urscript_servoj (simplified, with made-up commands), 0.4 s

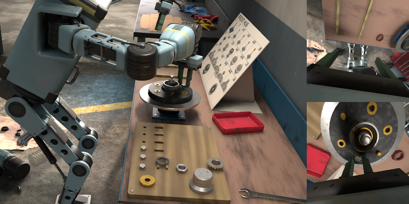R joints 114 38 -81 100 -92 97 5, 520 -183 102, 0 0 -100, -83 55 0, 24. L joints 133 56 -88 110 -57 95 -121, 419 226 209, -24 -27 -93, 5 -96 27, 110. Torso joints 380. Base. Camera 345 -1474 654, 4 89 -45, 100 -1 7
right: servoj([1.9937, 0.6701, -1.4076, 1.7464, -1.6128, 1.6940, 0.0815])
right: rq_move(200)
left: servoj([2.3138, 0.9850, -1.5278, 1.9221, -1.0002, 1.6505, -2.1155])
left: rq_move(0)
set_torso([0.380])
set_base([0.000, 0.000, 0.0000])

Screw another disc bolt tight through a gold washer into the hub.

right: servoj([2.0294, 0.6736, -1.3840, 1.7457, -1.5771, 1.7345, 0.0177])
right: rq_move(183)
set_base([0.000, 0.000, -0.0002])
